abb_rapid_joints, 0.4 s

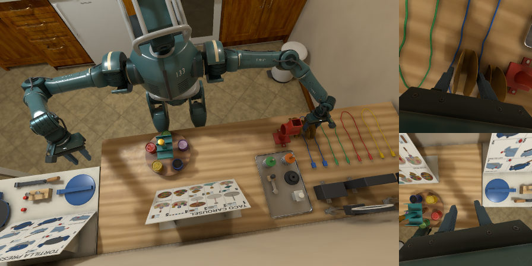R joints 115 82 -88 116 -83 95 23, 408 -369 1144, 33 6 -94, 21 -98 1, 41. L joints 105 88 -144 50 -53 53 -47, 294 746 845, 20 2 -98, 6 -100 0, 54. Torso joints 418. Base. Camera 660 87 1920, -36 3 -93, 12 99 -2
T_ROB_R: MoveAbsJ [114.7,81.8,-87.6,115.7,-82.9,94.6,22.8], vmax, fine, tool0;
T_ROB_R: g_MoveTo 40.7;
T_ROB_L: MoveAbsJ [104.7,87.9,-143.6,49.9,-52.8,53.3,-46.7], vmax, fine, tool0;
T_ROB_L: g_MoveTo 53.7;
Set_torso [418.2];
Set_base [0.0,0.0,0.0];

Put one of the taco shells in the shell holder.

T_ROB_L: MoveAbsJ [105.0,88.1,-143.5,50.4,-54.2,53.1,-45.8], vmax, fine, tool0;
T_ROB_L: g_MoveTo 43.6;
Set_base [-0.1,0.0,0.0];
